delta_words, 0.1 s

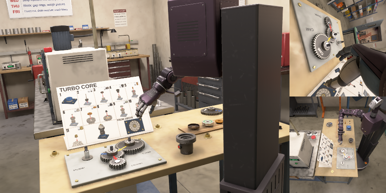R -26 342 1155, -36 88 31, -68 -2 -73, 64, tips 12 1 104, 20 78 105, 5 77 105, -8 34 56, -18 33 50. Base. Camera 475, -2 22 97, 100 8 0

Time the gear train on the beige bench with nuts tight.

R right 16 down 1 away 19 tipnear 1 cw 8 tipleft 6t500500500i500500500m500500500r500500499l500500499 B500500500
